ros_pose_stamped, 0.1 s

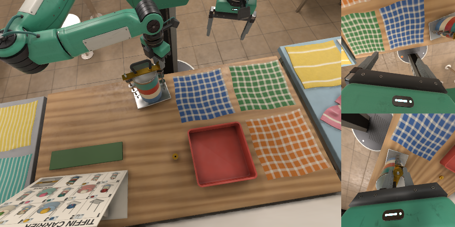R 376 -49 230, 0 1 -100, 79 62 0, 28. L 375 208 331, 0 -1 -100, -36 -93 1, 110. Base. Camera 816 -29 763, -36 -1 -93, 14 99 -6
right_pose: {position: {x: 0.3759, y: -0.0488, z: 0.2300}, orientation: {x: -0.437, y: -0.899, z: -0.004, w: 0.003}}
right_gripper: {position: 0.0276}
left_pose: {position: {x: 0.3755, y: 0.2077, z: 0.3305}, orientation: {x: 0.984, y: -0.181, z: -0.001, w: 0.004}}
left_gripper: {position: 0.1100}
base: {forward: 0.0000, left: 0.0000, turn_left: 0.000}

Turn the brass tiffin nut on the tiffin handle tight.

right_pose: {position: {x: 0.3756, y: -0.0490, z: 0.2292}, orientation: {x: -0.247, y: -0.969, z: -0.003, w: 0.003}}
right_gripper: {position: 0.0241}
left_pose: {position: {x: 0.3755, y: 0.2075, z: 0.3306}, orientation: {x: 0.984, y: -0.181, z: -0.001, w: 0.004}}
base: {forward: 0.0002, left: 0.0001, turn_left: 0.000}
